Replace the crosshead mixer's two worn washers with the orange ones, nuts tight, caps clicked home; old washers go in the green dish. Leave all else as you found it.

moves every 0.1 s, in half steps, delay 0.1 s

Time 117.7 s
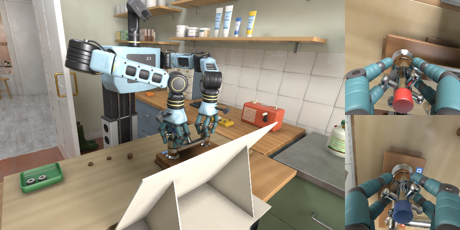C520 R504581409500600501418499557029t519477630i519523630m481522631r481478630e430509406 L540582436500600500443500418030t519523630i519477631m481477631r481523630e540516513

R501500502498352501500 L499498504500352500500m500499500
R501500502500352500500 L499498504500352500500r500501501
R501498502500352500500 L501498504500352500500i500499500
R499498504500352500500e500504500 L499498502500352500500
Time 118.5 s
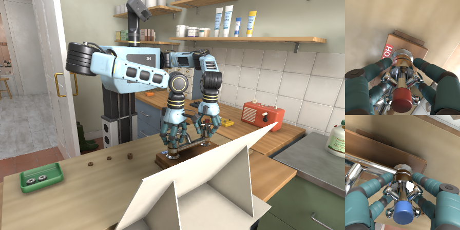C520 R505581409499600500457499410029t519477630i519523630m481522630r481477630e430511406 L540582436500600500591500458034t518525631i519475631m481476631r481525631e540513512

R499500502500352500500 L499498504500352500500
R501498504500352500500e500504500 L499498502500352500500
R501498502500350500500 L499498502500352500500
R499498502500350500500 L499498504500352500500
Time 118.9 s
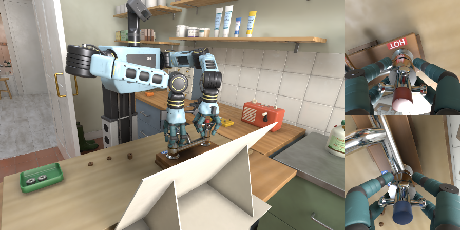C520 R505581409500600499541499409029t519477630i519523630m481522630r481477630e429513406 L540582436500600500591500542034t518525631i519475631m481476631r481525631e539511512

R499498502500362500500 L499498504500362500500
R499500504500406500500 L499498504500404500500
R501498504500452500500
hold
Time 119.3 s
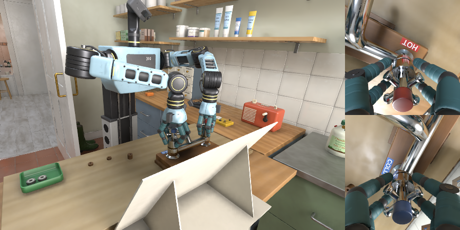C520 R505581409500600500591499459029t519477630i519523630m481521630r481477630e429513406 L540582436500600500541500591034t518525631i519475631m481476631r481525631e538510511

hold
hold
Rt499500502i500499501m500499501r500499501 Lt500498500i500501500m500502500r500497499
R499500502500502500500t499502502i500496501m500497501 L499500502500502500500t500495500i500504500m500504500r500494499
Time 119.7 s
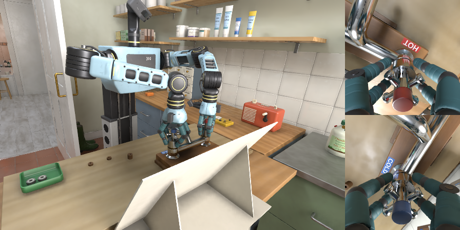C520 R505581409500600500592500462029t519477630i519523630m481521630r481477630e429514406 L540582436500600500538500592034t518525631i519475631m481476631r481525631e538509511

R499500502500504500500t499503501 L499500502500504500500r500495500
R499500502500514500500t500504499i500495499m500495499r500506499 L499500504500514500500t500496500i500504500m500504500r500496500
R499498502500552500500t500510496i500486495m500485494r500516495e507492502 L499498504500552500500t500499500i500501500m500499500r500500501
R499498502500594500500t500513495i500480492m500479491r500522492 L501500502500594500500t500493498i500509498m500510497r500489497
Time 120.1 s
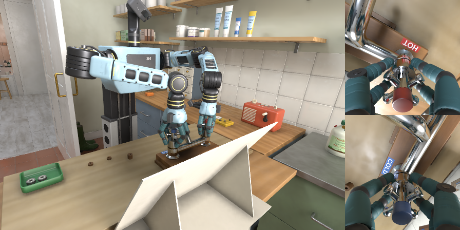C520 R505581409500600500591500458024t518479631i519520631m481520631r481478631e429514406 L540582437500600500543500590026t518521631i519479631m481478631r481521631e538510511

R499498502500626500500t500508497i500487495m500485494r500514495 L501500502500626500500t500487495i500519493m500520492r500479492
R499498502500640500500t500508497i500487495m500485494 L501498502498638501500t500485494i500523491m500524490r500475489
R499498502500642500500t500509497i500486495m500484494r500514495 L499498504498642501500t500487495i500520492m500521492r500478491
R501498502500642500500t500510497i500485494m500483493r500516495e505490503 L499498502500644500500t500489496i500518493m500519493r500481492
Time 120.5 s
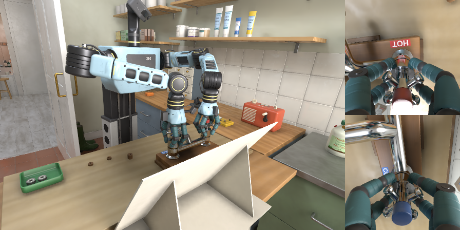C520 R505582409500600500541500409021t519481630i519518630m481518630r481480630e429513406 L540582436500600500591500541021t519518630i519481630m481481630r481519631e539511512

R501496504500642500500 L499498504500642500500i500517493m500517493r500482492
R501496504500642500500 L499498502500642500500t499491497i500516494m500517494r500483493
R501496504500644500500r500515495 L501498504500642500500m500516494
R501498504500644500500t499509497i500486495m500484494 L501498502500642500500i500515494
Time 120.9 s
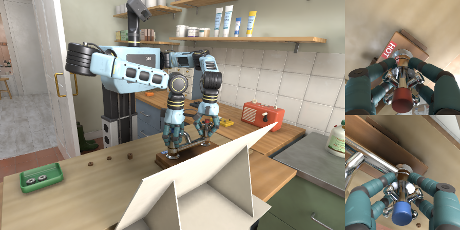C520 R504582409500600500460500408020t519481630i519518630m481518630r481480631e430511406 L540583436500600500592500460021t519518630i519481630m481481630r481519631e540513512

R501498502498642501500 L501498502498644501500
R501498502498642501500t499508497i500487495m500485494r500514495 L499498502498642501500
R501496502498642501500e505490503 L499498502498642501500
R501496502500642500500r500513495 L499498502499642498500
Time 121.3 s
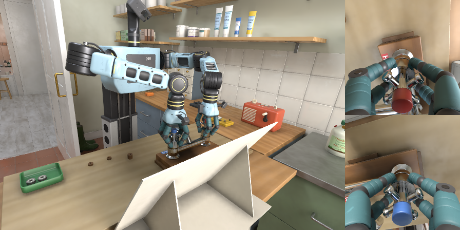C520 R504582409499600500405499468021t519481630i519518630m481518630r481480631e430511406 L540583436500600500532500405021t519518630i519481630m481481630r481519631e540515512

R501498502500642500500 L499498502500644500500
R501498502500642500500i500486494m500484494r500514495 L501498502500644500500
R501496502500644500500i500485494m500483494e505490503 L501498502500642500500
R501496502498644501500t500509497m500483493 L501498502498642501500
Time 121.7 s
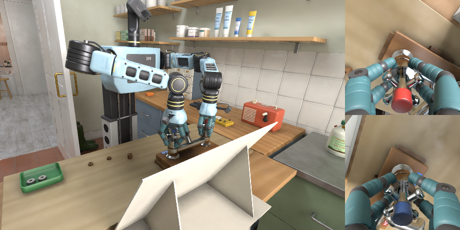C520 R504582409500600501412499548021t519481630i519518630m481518630r481481630e430510406 L540583436500600501451501413021t519518630i519481630m481481630r481519631e540516512

R501496502498644501500m500482493r500515495 L501498502498642501500
R501496502498642501500 L501498502498642501500
R501498502500642500500 L499498502500642500500
R501498502500642500500e503490503 L499498502500642500500
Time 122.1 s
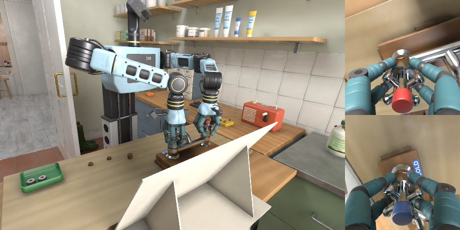C520 R504582409500600500477500597021t519481630i519518630m481518630r481481630e430508407 L540583436500600500403500477021t519518630i519481630m481481630r481519631e541517513

R501496502500642500500 L499498502500644500500
R501496502500636500500 L499498502500636500500
R499496502500596500500 L499498502500596500500
R499496502500552500500 L499498502500552500500
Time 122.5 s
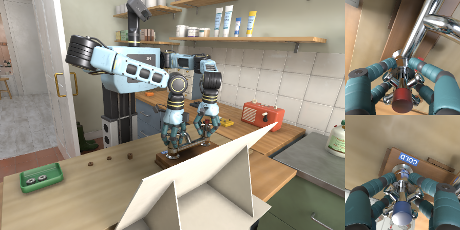C520 R505582409500600500555500583021t519481630i519518630m481518630r481481630e430507407 L540583436500600500417500555021t519518630i519481630m481481630r481519631e541518513

hold
Rt499505499i501491497m501489496r501509497
hold
Rr501509497
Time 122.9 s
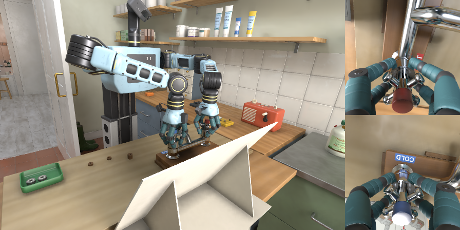C520 R505582409500600500566500575021t519481630i519518630m481518630r481480630e430506407 L540583436500600500425500567021t519518630i519481630m481481630r481519631e541518513

Ri501491497m501489496r501509497 Lt499492498i501515495m501516494r501483493
Li501515495m501516494r501483493
R498496501 Li501515495m501516494r501483493
Li501515494m501516494r501483493
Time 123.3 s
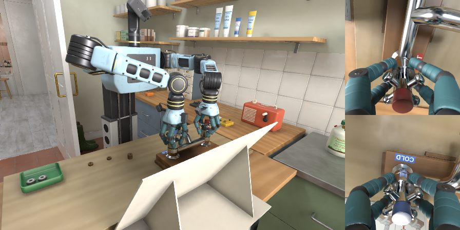C520 R505582409500600500566500575022t519480631i519518630m481518630r481480630e430506407 L540583436500600500425500566021t519518630i519481630m481481630r481519631e541518513

Li501514494m501515494r501483493
Li501513495m501515495r501484494
Rt499507498i501489496m501487495r501511496 Lt499492498i502513495m502514495r502484494
Ri501488496m501486495r501513496 Li502513495m502514495r502484494
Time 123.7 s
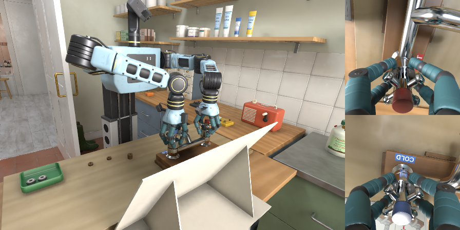C520 R505582409500600500566500575022t519481631i519518630m481518630r481480630e430506407 L540583436500600500425500566021t519518630i519481630m481481630r481519631e541518513

Rt499508497i501487495m501485494r501513495 Lt499493498i502513495m502514495r502484494
Rt500506498i501490497m501489496r501510497 Lt499494499i501510497m501511497r501488496
R498496501500498500500t500502500i500497499m500496499r500503499 L499498502500498500500t500498500i500503499m500504499r500496499
R498494501500488500500t500499500i500501500m500501500r500499500 L499498502500488500500t500501500i500499500m500499500r500501500
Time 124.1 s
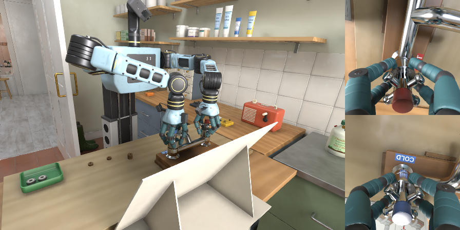C520 R505582409500600500566500575021t519481630i519518630m481518630r481480630e430506407 L540583436500600500425500566022t519519631i519481630m481480630r481519631e541518513

R498496501500450500500t500496500i500503500m500503500r500496500 L499498502500448500500t500503500i500497500m500497500r500503500
R499496502499406498500t500496500i500503500m500503500r500496500 L499498502500404500500t500504500i500496500m500497500r500503500e494492495
R499498502500372500500 L499498502500372500500i500497500
R499498502500358500500r500499500 L499498502500358500500i500499500r500502500
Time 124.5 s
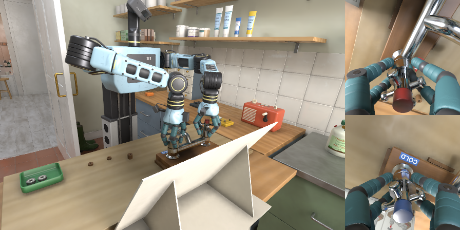C520 R505581409500600501538499593029t519477631i519522631m481522631r481477630e430507407 L540583436500600500407500537028t519522631i519478630m481477631r481523631e541518513

R499500502500354500500e504506501 L499498504499356498500
R499500502499354498500 L501498504499354498500
R499500502499354498500 L499498504500354500500t500501500i500499500m500499500r500501500
R499498502498354499500 L499498504500354500500
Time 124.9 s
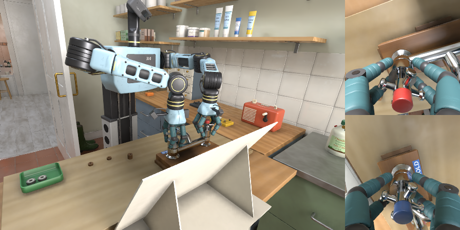C520 R505582409500600501456499590030t519476631i519523631m481522631r481476631e430508407 L540583436500600500410500455030t519524631i519477630m481477631r481524631e540517513

R499498502498354501500 L499500504500354500500i500498500
R499498502498354501500 L499500504500354500500m500499500
R501498502500354500500e506508500 L499500504500354500500
R499498504500354500500 L499498502500356500500
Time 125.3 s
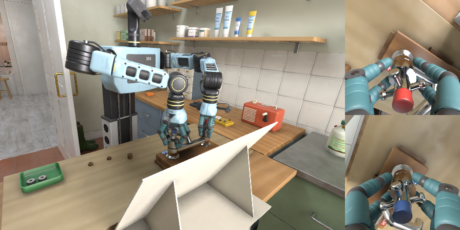C520 R504582409500600500403500525030t519476631i519523631m481523631r481476631e430510406 L540583436500600500475500403033t519524631i519475630m481476631r481525631e540516513

R501498504500354500500 L499498502500356500500t499501500
R499498504500354500500 L499498502499354498500e493490492
R499498502500356500500m500501500 L499498504500354500500
R499498502500356500500t500499500i500501500 L499498504500354500500i500500501
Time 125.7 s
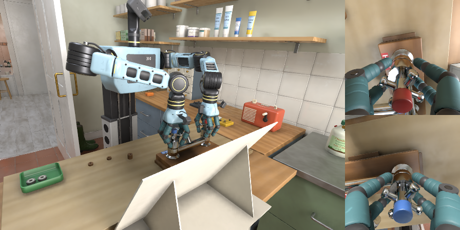C520 R505582409499600500418499443030t519476631i519523631m481523631r481476631e430511406 L540583436500600500556500417034t518525631i519475630m481475631r481525631e540515513

R499500502500354500500e500504500 L499498504500354500500
R499498504500354500500m500501500r500499500 L499498504500354500500
R501498504500354500500i500501500m500501500 L499498504500354500500
R499498504500354500500i500501500m500501500 L499498502500356500500
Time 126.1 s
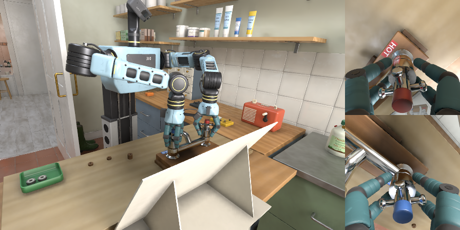C520 R505582409499600500488499401032t519476631i519524631m481524631r481476631e430512406 L540583436500600500599500488034t518525631i519475631m481475631r481525631e540513512

R499498502500354500500i500501500m500501500 L499500502501356502500
R499498502500362500500e500502500 L499500502500362500500
R499500502500402500500 L499498504500400500500
R501498504500448500500
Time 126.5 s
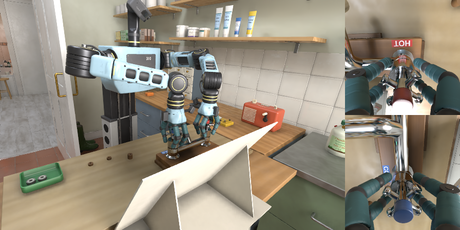C520 R505582409500600499565499424033t519476631i519525631m481524631r481475631e429513406 L540583436500600500576500565034t518525631i519475631m481475631r481525631e539512512

hold
hold
hold
hold
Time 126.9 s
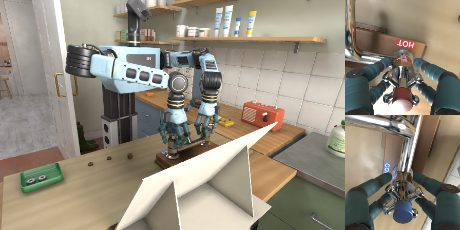C520 R505581409500600499575500434033t519476631i519525631m481525631r481475631e429512406 L540583437500600500566500575034t518525631i519475631m481475631r481525631e539511512

hold
R499500502
hold
hold
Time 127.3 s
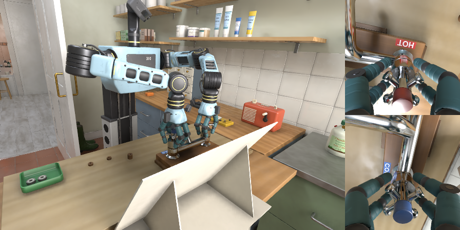C520 R505582409500600499575500434033t519476631i519525631m481525631r481475631e429512406 L540583437500600500566500575034t518525631i519475631m481475631r481525631e539511512

R499500504500502500500t499504500i500496500m500495500r500504500 Lt500495500i500505500m500504500r500495500
Ri500497500m500497500r500503500 L499498502500502500500t500489500i500506500m500510500
R499500504500504500500t500507498i500489497m500489497r500511497 L499498502500504500500t500492500i500506500r500495500
R501498502500514500500t500515495i500476491m500476491r500523492 L499500502500514500500t500501500i500506500m500499500r500495500
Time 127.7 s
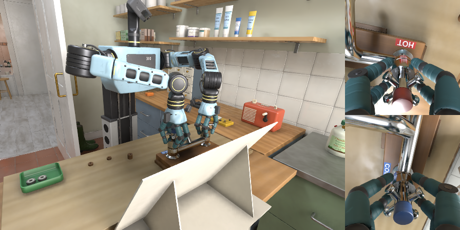C520 R505582409500600499575500433027t518479631i519522631m481522631r481477631e429513406 L540583437500600500567500575026t518520632i519479632m481479631r481521631e539511512

R501498502500554500500t500520491i500468484m500467483r500532484 L499500502500554500500t500494497i500509497m500508497r500491497
R501498502500600500500t500514494i500477489m500474488r500525489 L499500504500600500500t500483493i500523490m500522490r500477490
R499498502500634500500t500513495i500479490m500476489 L501500504498634501500t500474488i500534481m500534482r500465481e502508499
R499498502500646500500t500515494i500475488m500472487r500528487 L501498504498646501500t500474487i500536478m500536479r500463478
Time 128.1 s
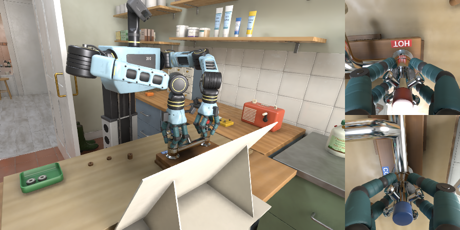C520 R505582409500600500547500412018t519483629i519517629m481518630r481481630e429513406 L540583437500600500588500547020t519518630i519482631m481481630r481519631e539512512

R499498504500650500500t499518492i500472485m500469484r500531484e507494502 L499498504500650500500t499476488i500536478r500464479
R499498504500650500500t499520491i500469482m500466481r500534481 L499498502500650500500t499478489
R499498504498650501500 L499498502500650500500m500535480
R499498504498650501500 L499498502500650500500t499478490
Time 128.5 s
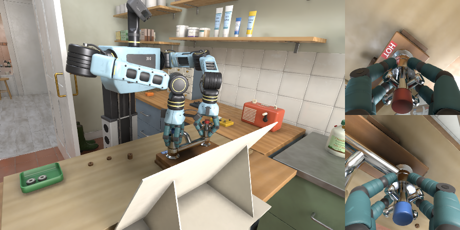C520 R505582409499600500462500407017t519483629i519516629m481518630r481481630e430512406 L540583436500600500593500462018t520516629i519482631m481482630r481518630e540513512

R499498504498650501500e505490503 L499498504498650501500
R499498504499650498500 L499498504500650500500
R499498504499650498500 L499498502498650501500
R499498504500652500500 L499498502499652498500
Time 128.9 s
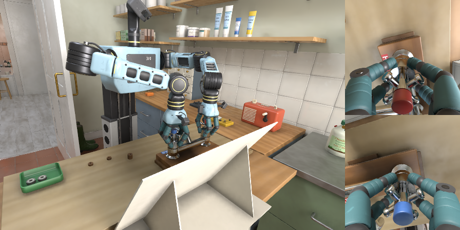C520 R505582409500600500405500470017t519483629i519517629m481518630r481482630e430511406 L540583436500600501530501405017t520515629i519482631m481482630r481518630e540515513

R499498504500652500500 L499498502498652501500
R501498504500652500500e509490503 L499498502498652501500
R501498504500650500500 L499498502498650501500
R501498504500644500500 L499498502498644501500
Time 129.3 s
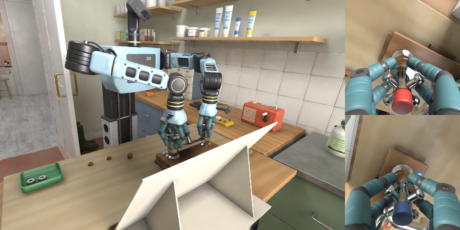C520 R504582409500600501416500555017t519483629i519517629m481518630r481482630e430510406 L540583436500600500445500416017t520515629i519482631m481482630r481518630e540516513

R501496504500618500500 L499496502500618500500
R501496504500586500500 L499496502500586500500t498480490i501536478m501535480r501465479
R501496504500562500500 L499496502500564500500
R501496504498554501500 L499496502498554501500
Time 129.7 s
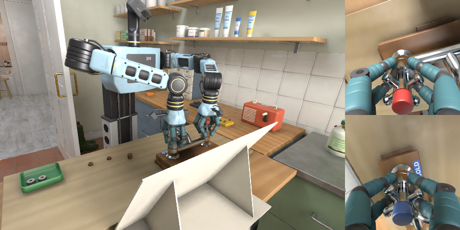C520 R504582409500600501468499595017t519483629i519517629m481518630r481482630e430509406 L540583436500600501405500467017t520515629i519482631m481482630r481518630e540517513

R501496504498552501500 L499496502498550501500t498480491i501536478m501535480r501464479
R501496504500550500500 L499496502498550501500i501536478m501535480r501464479
R501496504500550500500 L499496502500550500500i501536478m501535480r501464479
R501496504500550500500 L499496502500550500500i501536478m501535480r501464479
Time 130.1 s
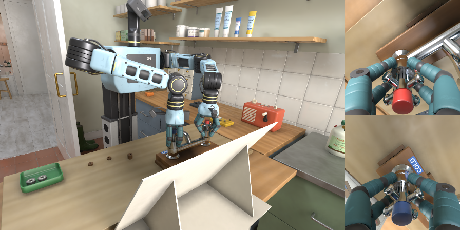C520 R504582409500600500497500600017t519483629i519517629m481518630r481481630e430508406 L540583436500600500400500497017t520515629i519482631m481482630r481518630e541518513

R501496504500550500500e507490504 L499496502500550500500i502536478m502535480r502464479
R501496504500550500500 L499496502500550500500i502536478m502535480r502464479
R501496504500550500500 L499496504500552500500i502536478m502535480r502464479
R501496504500548500500 L499496504500550500500i502536478m502535480r502464479
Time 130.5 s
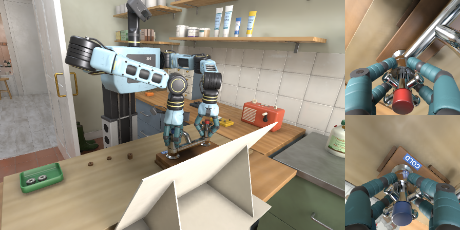C520 R504582409500600501527499596017t519483629i519516629m481518630r481481630e430507407 L540583436500600500403500526017t520515629i519482631m481482630r481518630e541518513

R501496504500538500500 L499496504498542501500i502536478m502534480r502464479
R501496504500528500500 L499496502498530501500i502536478m502534480r502464479
R499498504500496500500 L499498504500496500500t497480491i502536478m502534480r502464478
Ri501469482m501467481r501533481 Li502536478m502534480r502464478
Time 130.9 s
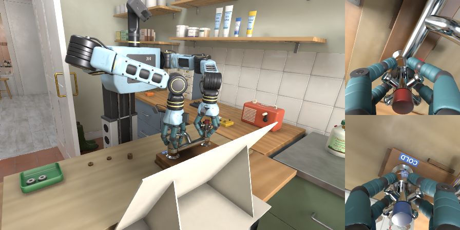C520 R504582409500600501547499588017t519483629i519516629m481518630r481481630e430507407 L540583436500600500411500546017t520515629i519482631m481482630r481519630e541518513

Ri501469482m501467481r501534481 Li502536478m502534480r502464478
Ri501469482m501467481r501534481 Li502536478m502535480r502464479
Ri501469482m501467481r501533481 Li502536478m502535480r502464479
Ri501469482m501467481r501534481 Lt498482492i502533481m502532483r502467481
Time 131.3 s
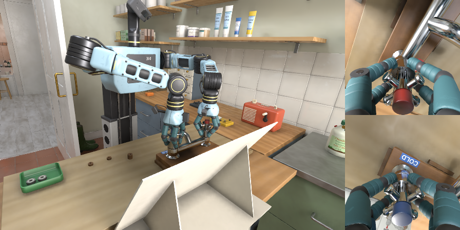C520 R504582409500600501541499591017t520483629i519516629m481518630r481481630e430507407 L540583436500600500408500540017t520516630i519483630m481482630r481518630e541518513

R499498504500510500500i501469482m501467481r501534481 Lt498486495i503528486m503527487r503472486
R499498504500526500500i501469482m501467481r501534481 Lt498483493i503531483m503530484r503469483
R499498504500540500500t498517493i502472485m502470484r502531484 Lt498481491i503534479m503533481r503466480
R499498504500548500500t498512496i502479490m502477489r502524489 Lt498479491i503535479m503535480r503464479
